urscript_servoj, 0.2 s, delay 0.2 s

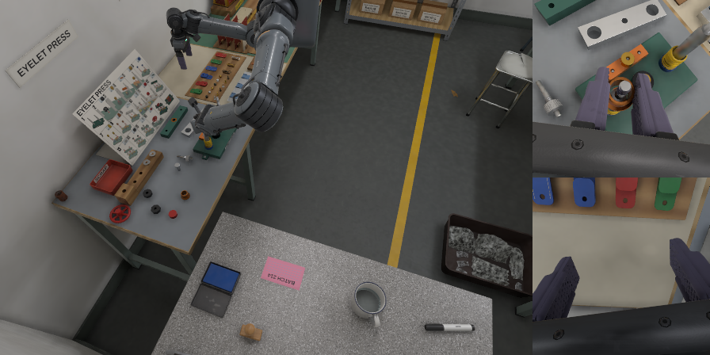R joints 18 -7 -7 92 -13 -111 21, 516 -138 935, 0 0 -100, 0 100 0, 94. L joints 41 94 -87 126 -13 6 -130, 330 297 960, 36 -61 -71, -86 -52 0, 26. Torso joints 512. Base. Camera -63 1172 1919, 9 -55 -83, -99 -12 -4
servoj([0.3191, -0.1239, -0.1214, 1.5991, -0.2196, -1.9398, 0.3598]) # right
rq_move(0) # right
servoj([0.7097, 1.6487, -1.5114, 2.2073, -0.2320, 0.1103, -2.2745]) # left
rq_move(184) # left
set_torso([0.512])
set_base([0.000, 0.000, 0.0000])

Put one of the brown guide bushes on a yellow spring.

servoj([0.6828, 1.6058, -1.5316, 2.1622, -0.1960, 0.1067, -2.3024]) # left
rq_move(205) # left
set_base([0.000, 0.000, -0.0002])
